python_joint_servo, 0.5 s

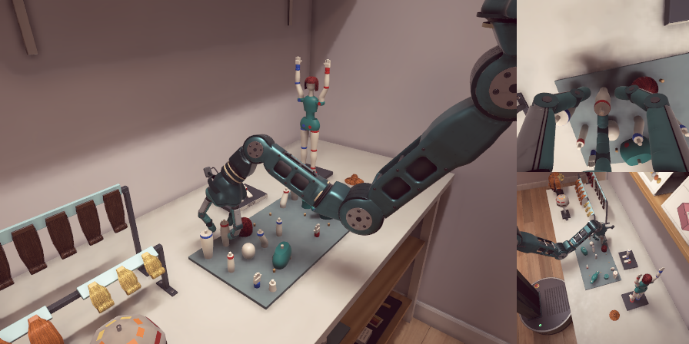R joints -15 29 90 20 -78 147, 583 171 65, 14 1 -99, -65 -76 -10, 42, tips 0 -30 152, 25 15 153, -25 15 153. Torso joints 598. Base. Camera -10 674 596, 61 -66 -44, -74 -67 -2
arm.servo_j([-0.265, 0.502, 1.578, 0.355, -1.355, 2.568])
arm.gripper.move(0.042)
arm.move_thumb(0.000, -0.030, 0.152)
arm.move_index(0.025, 0.015, 0.153)
arm.move_middle(-0.025, 0.015, 0.153)
torso.move(0.598)
base.move(0.000, 0.000, 0.000)

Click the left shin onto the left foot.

arm.servo_j([-0.265, 0.492, 1.563, 0.357, -1.329, 2.559])
arm.gripper.move(0.030)
arm.move_thumb(0.000, -0.022, 0.152)
arm.move_index(0.018, 0.011, 0.153)
arm.move_middle(-0.018, 0.011, 0.153)
